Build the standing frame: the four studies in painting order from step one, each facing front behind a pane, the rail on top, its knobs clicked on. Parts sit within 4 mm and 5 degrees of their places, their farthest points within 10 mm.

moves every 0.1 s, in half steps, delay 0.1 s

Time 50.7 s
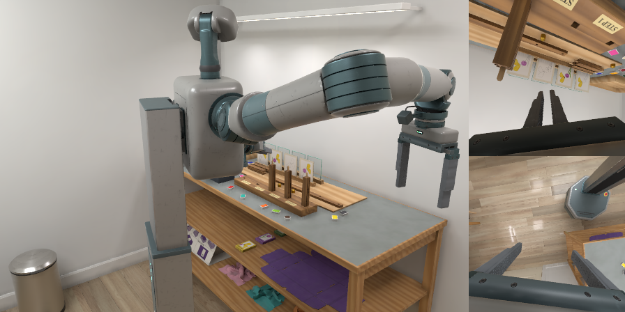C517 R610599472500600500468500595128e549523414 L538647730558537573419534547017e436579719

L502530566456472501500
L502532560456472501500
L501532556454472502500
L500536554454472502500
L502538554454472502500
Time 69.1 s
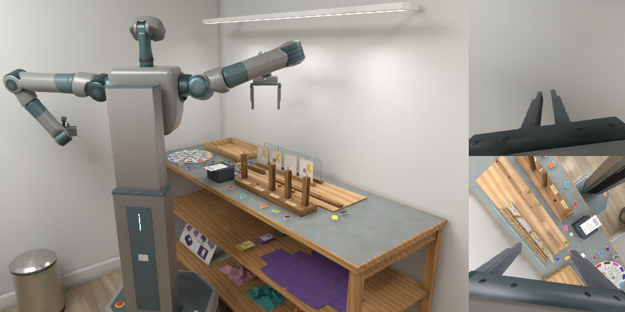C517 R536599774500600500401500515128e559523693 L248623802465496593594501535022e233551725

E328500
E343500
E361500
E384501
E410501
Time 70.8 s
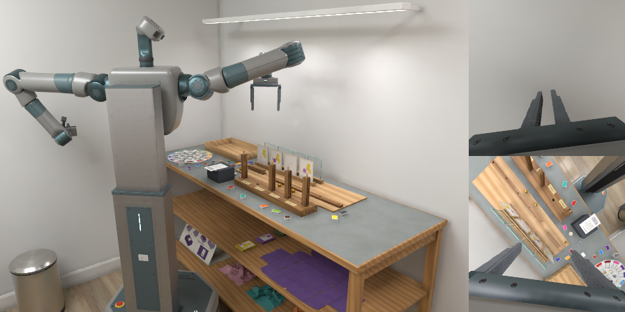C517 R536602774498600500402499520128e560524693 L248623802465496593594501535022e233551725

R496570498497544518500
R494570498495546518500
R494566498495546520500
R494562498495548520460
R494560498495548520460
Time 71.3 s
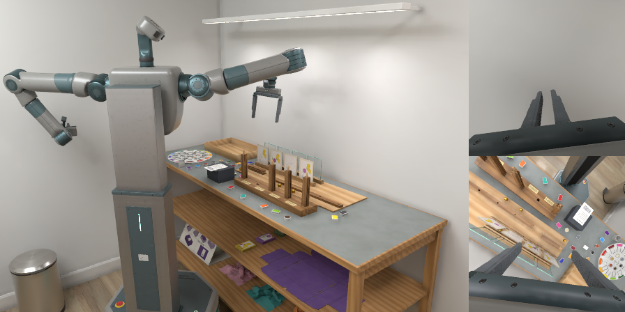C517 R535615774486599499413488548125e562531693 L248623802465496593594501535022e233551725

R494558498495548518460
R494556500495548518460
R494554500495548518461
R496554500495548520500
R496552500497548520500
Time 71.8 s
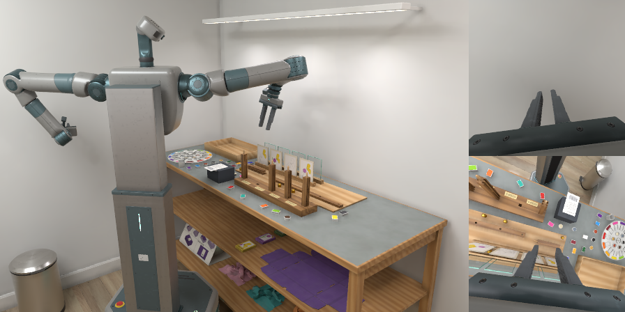C517 R534627774474596502435481573044e563539692 L248623802465496593594501535022e233551725

R496550500497546520500
R494550500497546520500
R496550502495548518500
R496550502495548518500
R496550502495548518500
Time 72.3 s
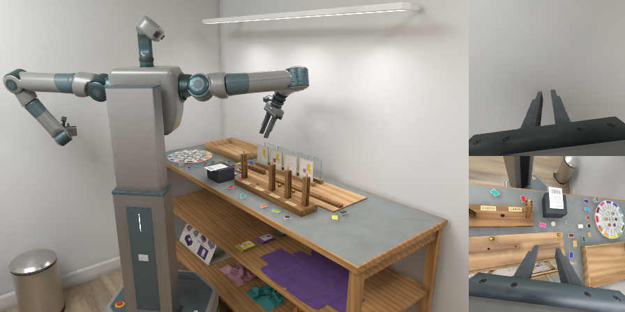C517 R533637775463592510465476590044e565550687 L248623802465496593594501535022e233551725

R496550502495548520500e501586466
R496548504495548520500e495586464
R496550502495548520500e493576464
R496550502497548518500
R498552502497546518500
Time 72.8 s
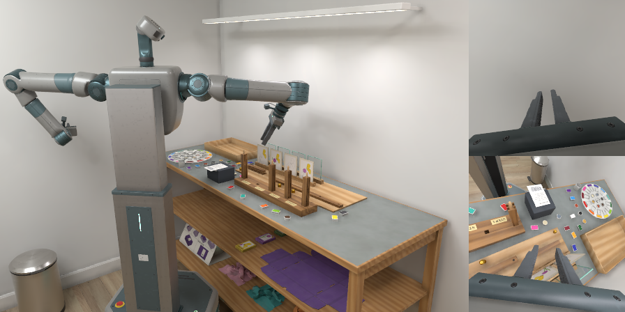C517 R532647776455587520499477597044e564565681 L248623802465496593594501535022e233551725

R498550502495548520500
R500550504495548520500
R500552504495548520500
R500554504495548518500e487542472
R500556504495548518500e487538474
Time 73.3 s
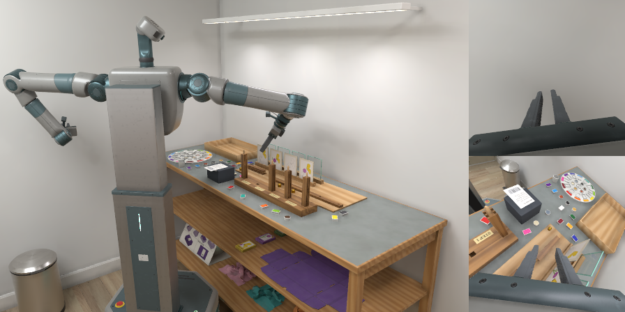C517 R532658777453582532533482593044e562578674 L248623802465496593594501535022e233551725

R500558504495548518500
R500562502495546520500
R500564502495546520500
R502568502497548518500
R502570504497546518500
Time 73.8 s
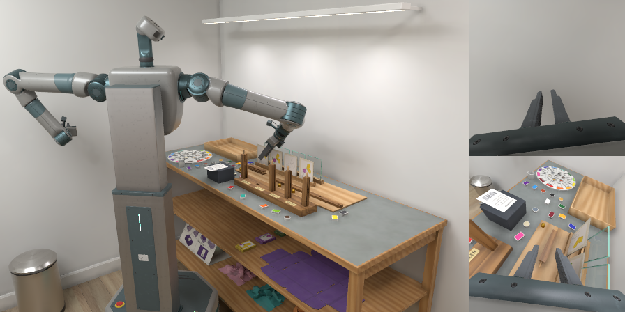C517 R532670778454577544562492578044e559586669 L248623802465496593594501535022e233551725

R502566502498540516500
R502554502498532512500
R502536500498520508500
hold
hold
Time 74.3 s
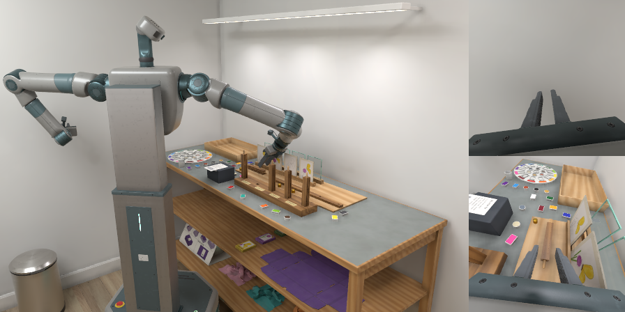C517 R533681779459574553579500562044e555596666 L248623802465496593594501535022e233551725

hold
hold
R496512504
R492528508
R488540512500502498500
R488542512
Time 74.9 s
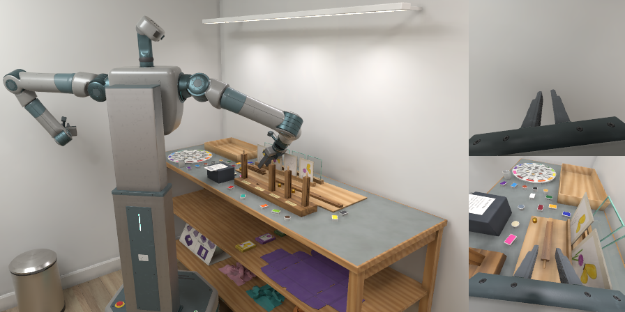C517 R532683779459574553579500561044e554598666 L248623802465496593593501535022e233551725

R490536512
R492532508
R494522504
hold
hold
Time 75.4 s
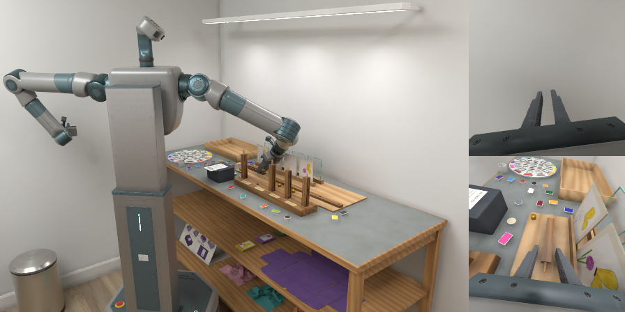C517 R530690781460574554580499560044e552604668 L248623802465496593593501535022e233551725

R500498500500500500460
R500498500500500500460
R500498500500500500471
hold
R500494498
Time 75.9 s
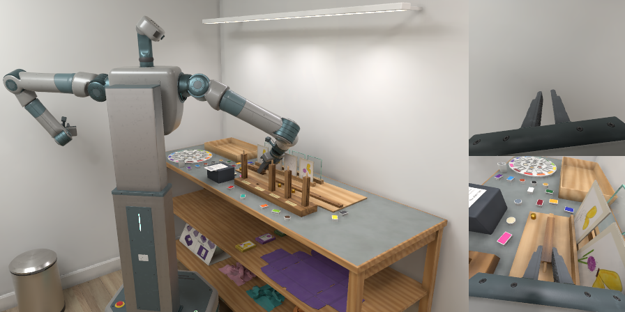C517 R530691782460574553580499560023e552605669 L248623802465496593593501535022e233551725

R500476496
R500454494
R500434486494504502500
R499428476488510504500
R497430466476518505500
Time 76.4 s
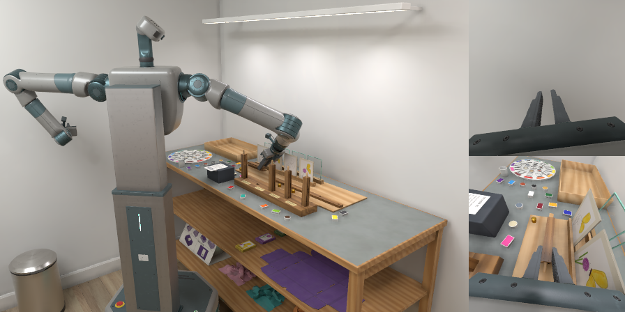C517 R531684781461575553580500559023e554600668 L248623802465496593594501535022e233551725

R497438460468524505500
R495446456462526507500e537376531
R493452456460528507500e521416519
R493454456458530507500e508456502
R495456456458530507500
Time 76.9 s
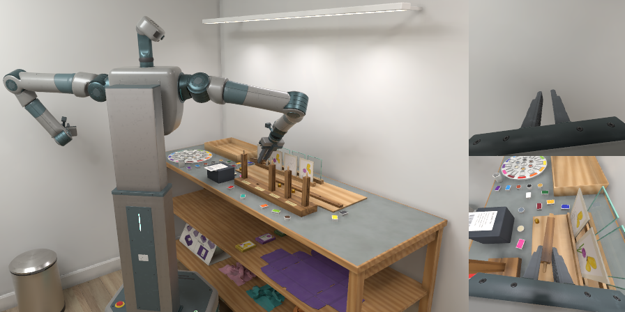C517 R530673773465584541589515544023e562576671 L248623802465496593594501535022e233551725

R497456456458532507500
R497458456458530507500
R495458458458530507500
R495458458458530507500
R495460458458530507500
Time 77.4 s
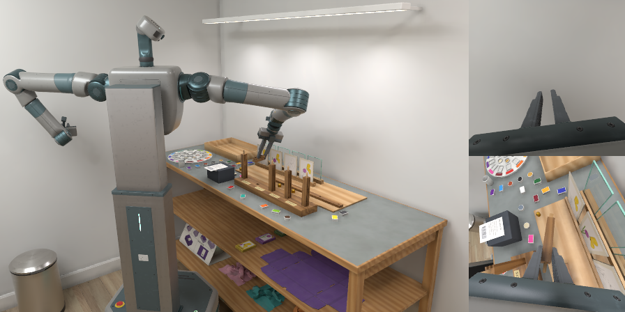C517 R529665765468592523594528518023e562572671 L248623802465496593593501535022e233551725

R495460458458530507500
R495462458458530507500
R495464460456530507500
R495466460458530507500
R495468462458530507500
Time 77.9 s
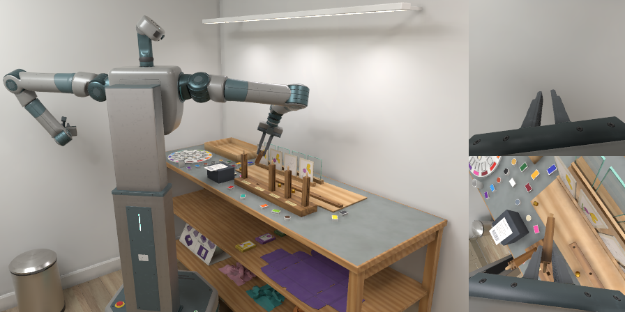C517 R528658757466594502594534489023e563568675 L248623802465496593593501535022e233551725

R493472460458530505500
R493474458458530505500
R492474452456530505500
R492474446458532507500
R490474442458532507500
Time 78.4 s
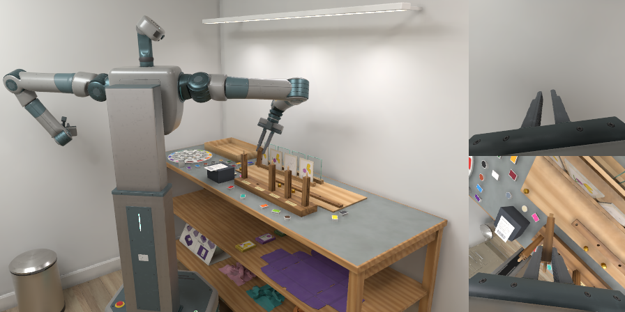C517 R527653749461591483587530461023e565562682 L248623802465496593594501535022e233551725

R490478438458530507500
R490482436458530507500
R490486436458530507500
R488488434458530507500
R488490432458530507500
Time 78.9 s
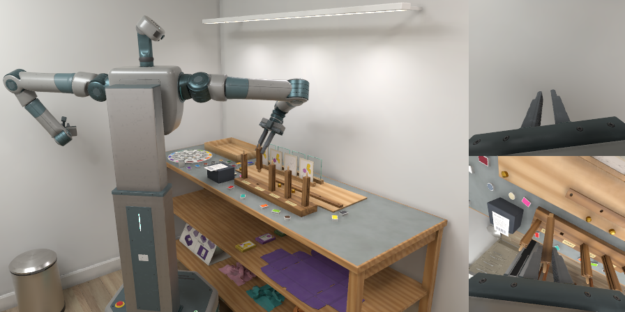C517 R525649737452581467575519436023e565563681 L248623802465496593594501535022e233551725

R486492426458530507500
R486494426460528507500
R488502436466522505500
R492510452476516503500
R495520472e500502502
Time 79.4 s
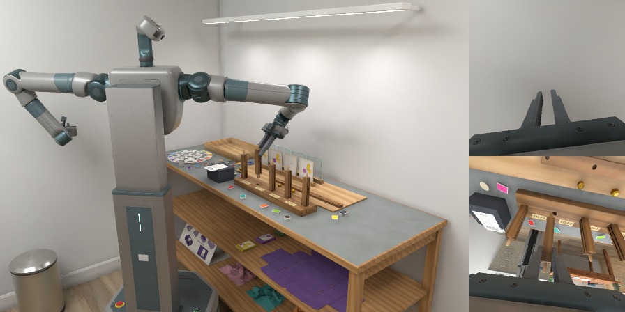C517 R523649724441569458561503421023e563568675 L248623802465496593594501535022e233551725

R498526486e502496512
R500522494e503492516
R500514498e502496510
Re500502502
hold
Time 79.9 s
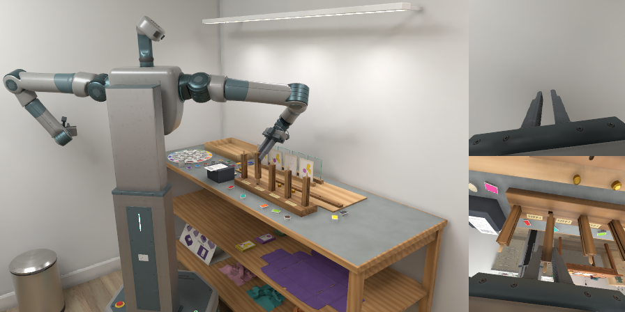C517 R523653722440567456559499419023e564568677 L248623802465496593593501535022e233551725

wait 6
R500498498
hold
hold
R500500500500500502500
R498504502500498504500
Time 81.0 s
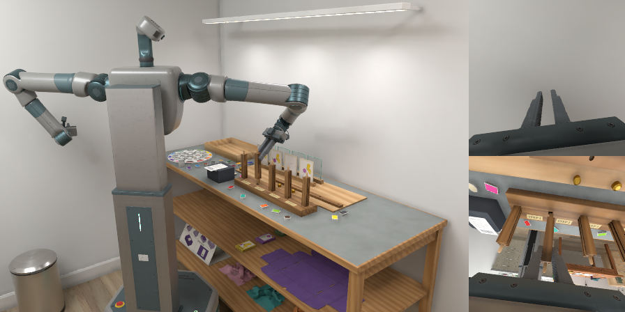C517 R523653722440567456559500419023e564568676 L248623802465496593593501535022e233551725

R498506502
hold
R500504500
R500506498
R500510498
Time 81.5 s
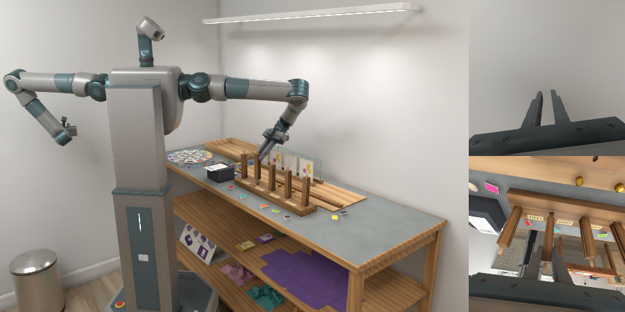C517 R523654723439566456559501420023e565564681 L248623802465496593594501535022e233551725

R500514498
R500514500
R500516498
R500518498
R500522498
